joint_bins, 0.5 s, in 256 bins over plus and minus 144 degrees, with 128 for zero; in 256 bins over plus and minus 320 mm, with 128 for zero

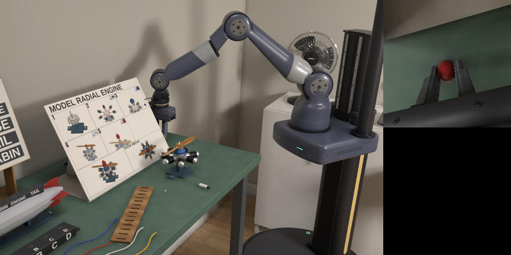R joints 26 61 60 0 59 -60, 578 -254 30, 0 0 -100, 55 -83 0, 24. Torso joints 542. Base. Camera 1161 1124 625, -43 -83 -35, -89 46 2

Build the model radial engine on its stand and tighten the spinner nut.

125 116 134 128 134 123 0 128 128 128 128
